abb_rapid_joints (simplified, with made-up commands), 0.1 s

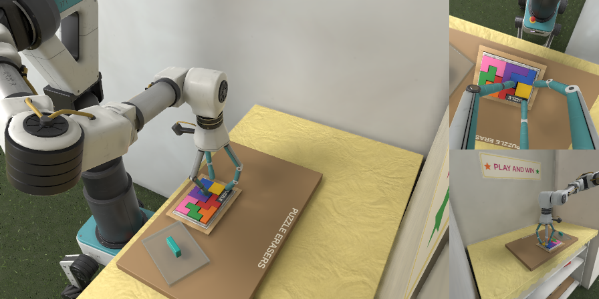R joints 87 35 -106 126 76 -77 23, 442 -50 54, 0 0 -100, 34 94 0, 50, tips 0 -31 199, 27 16 199, -27 16 200. Torso joints 376. Camera 785 -675 800, -33 67 -66, 91 41 -4
MoveAbsJ [87.4,34.9,-106.2,125.8,75.9,-77.4,22.8], v10, fine, tool0;
g_MoveTo 50.1;
Set_thumb [0.0,-31.3,199.5];
Set_index [27.3,16.1,199.1];
Set_middle [-27.0,16.0,199.7];
Set_torso [376.1];

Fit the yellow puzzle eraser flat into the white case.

MoveAbsJ [88.2,35.2,-105.5,126.5,76.9,-77.9,22.8], v40, fine, tool0;
g_MoveTo 44.3;
Set_thumb [0.0,-28.3,199.5];
Set_index [23.3,14.1,199.1];
Set_middle [-23.0,13.0,198.7];
